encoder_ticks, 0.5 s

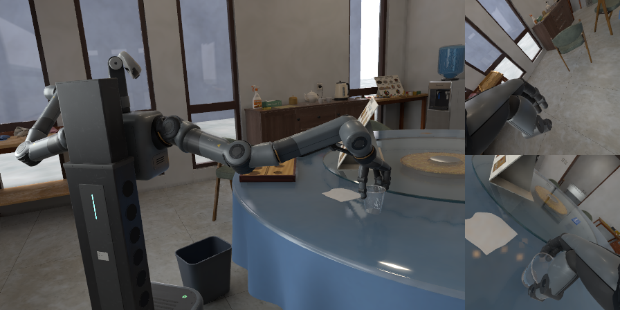R joints -29 66 78 49 64 -79 -37, 68 -891 826, 0 0 -100, 77 -64 0, 60, tips 17 8 124, 27 83 125, 6 85 125, -13 40 67. L joints -18 68 60 118 80 -99 10, 376 554 1000, -1 0 -100, -99 -11 1, 22, tips 17 -28 123, 25 -66 125, 6 -66 124, -13 -40 67. Torso joints 484. Base. Camera -1019 -832 1212, 91 34 -23, 33 -94 -7
1713,2795,2937,2610,2776,1148,1629,60,17,8,124,27,83,125,6,85,125,-13,40,67,1844,2821,2728,3388,2961,917,2160,22,17,-28,123,25,-66,125,6,-66,124,-13,-40,67,484,0,0,2048

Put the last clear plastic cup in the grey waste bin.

1713,2795,2937,2609,2776,1148,1629,41,17,15,124,27,80,125,6,82,125,-13,40,64,1844,2821,2728,3388,2961,917,2160,22,17,-28,123,25,-66,125,6,-67,124,-13,-40,67,484,0,0,2048
